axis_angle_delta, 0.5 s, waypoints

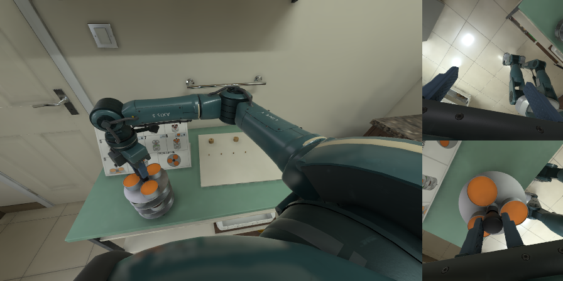R 456 -15 220, 0 0 -100, -93 -38 0, 30. L 277 401 502, 0 0 -100, 0 -100 0, 110. Base. Head -34 41. Camera 99 -48 594, 62 -42 -66, -56 -83 0

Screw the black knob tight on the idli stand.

right position: 0.0 0.0 -0.1; rotation: 0.00 0.01 -1.00 0.5; gripper: 5.0
left position: 0.0 0.0 0.0
head: 0.1 0.0
